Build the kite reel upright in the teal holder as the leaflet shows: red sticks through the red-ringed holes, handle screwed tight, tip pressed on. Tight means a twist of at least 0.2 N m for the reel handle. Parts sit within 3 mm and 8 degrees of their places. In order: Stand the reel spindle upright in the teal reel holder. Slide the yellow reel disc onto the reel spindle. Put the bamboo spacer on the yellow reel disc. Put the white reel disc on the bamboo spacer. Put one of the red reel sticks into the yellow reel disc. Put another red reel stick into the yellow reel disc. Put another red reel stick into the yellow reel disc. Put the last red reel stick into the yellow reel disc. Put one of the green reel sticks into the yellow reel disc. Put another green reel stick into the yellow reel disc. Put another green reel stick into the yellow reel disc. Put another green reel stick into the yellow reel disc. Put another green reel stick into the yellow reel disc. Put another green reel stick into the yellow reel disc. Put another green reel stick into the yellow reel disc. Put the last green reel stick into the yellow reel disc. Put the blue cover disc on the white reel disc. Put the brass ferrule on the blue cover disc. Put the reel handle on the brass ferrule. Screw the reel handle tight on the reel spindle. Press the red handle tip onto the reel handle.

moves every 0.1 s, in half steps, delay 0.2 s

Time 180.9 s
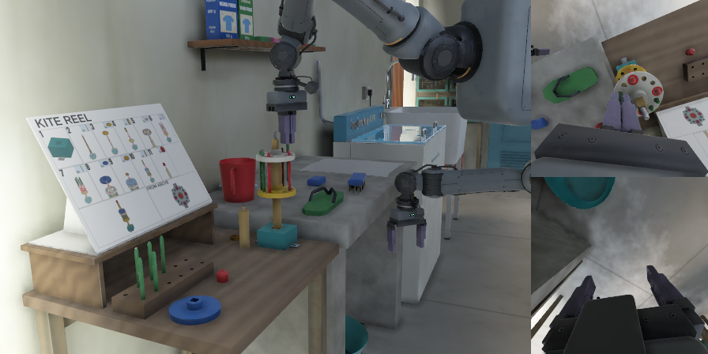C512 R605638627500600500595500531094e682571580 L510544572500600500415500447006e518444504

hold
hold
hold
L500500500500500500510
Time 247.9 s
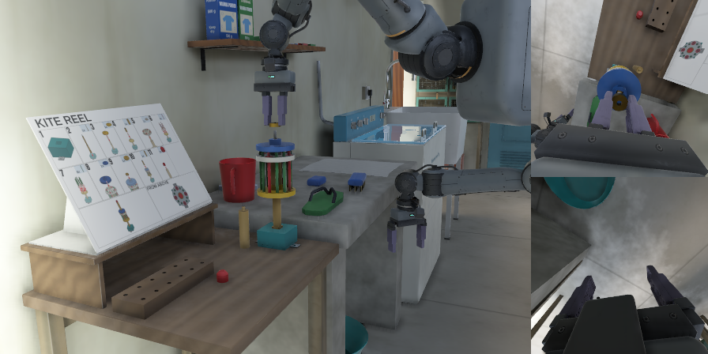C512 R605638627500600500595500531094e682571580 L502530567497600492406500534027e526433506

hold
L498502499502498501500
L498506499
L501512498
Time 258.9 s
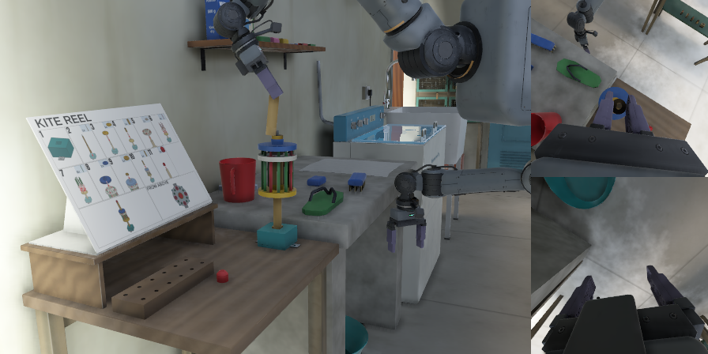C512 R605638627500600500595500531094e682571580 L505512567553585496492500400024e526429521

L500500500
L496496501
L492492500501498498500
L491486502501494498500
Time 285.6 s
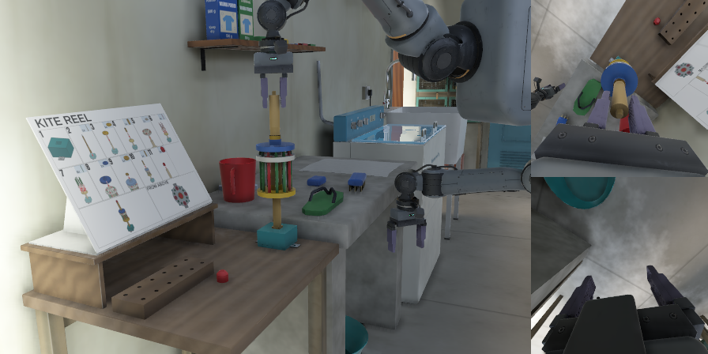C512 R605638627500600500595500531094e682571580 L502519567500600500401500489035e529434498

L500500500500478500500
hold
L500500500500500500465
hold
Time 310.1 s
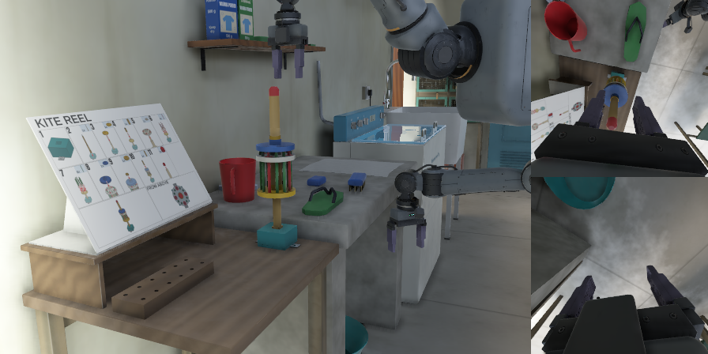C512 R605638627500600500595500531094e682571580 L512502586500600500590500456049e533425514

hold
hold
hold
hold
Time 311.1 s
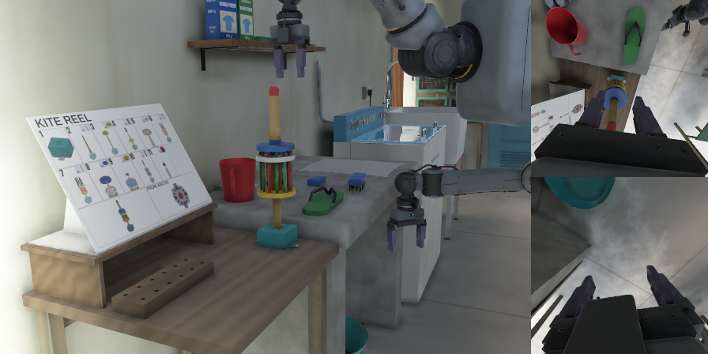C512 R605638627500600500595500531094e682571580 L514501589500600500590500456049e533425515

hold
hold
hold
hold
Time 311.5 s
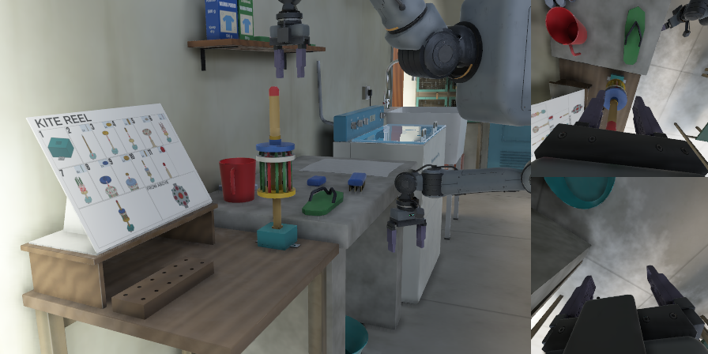C512 R605638627500600500595500531094e682571580 L514501589500600500590500456049e533425515

hold
hold
hold
hold
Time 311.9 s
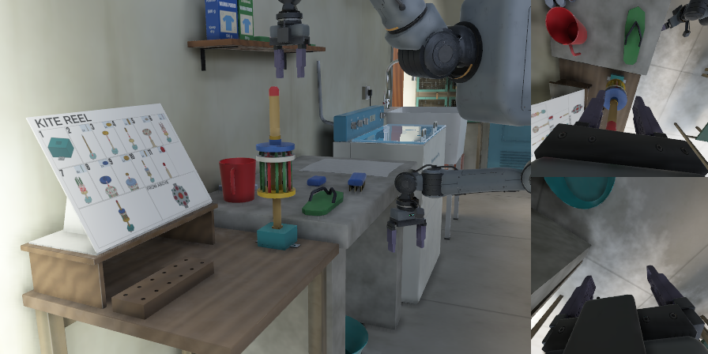C512 R605638627500600500595500531094e682571580 L514501589500600500590500456049e533425515

done
